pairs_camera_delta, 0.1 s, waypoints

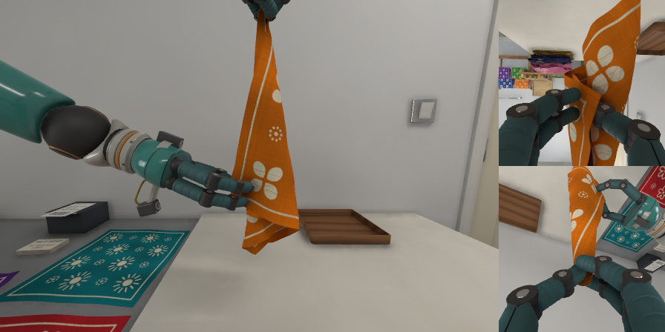R 25 -207 230, -13 80 58, -91 14 -40, 0, tips 0 -4 143, 12 2 144, -12 7 146. L -13 36 262, 93 35 7, -1 -16 99, 2, tips 0 10 146, 12 -9 147, -12 -9 146. Base. Head 0 8. Camera 1083, 0 -99 -14

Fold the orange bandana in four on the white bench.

R: position x=+0 y=+0 z=-1 rotation rx=+0.0 ry=-0.1 rz=-0.4 thumb thumb_x=+0 thumb_y=+9 thumb_z=-5 index index_x=+0 index_y=-5 index_z=-3 middle middle_x=+0 middle_y=-12 middle_z=-5 | L: position x=+0 y=+0 z=+1 rotation rx=+0.2 ry=-0.1 rz=+0.1 grip=+8 thumb thumb_x=+0 thumb_y=+4 thumb_z=+0 index index_x=+0 index_y=-4 index_z=+0 middle middle_x=+0 middle_y=-4 middle_z=+0 | base forward=-1 left=-1 turn_left=+0.0 | head pan=+0.0 tilt=-0.2
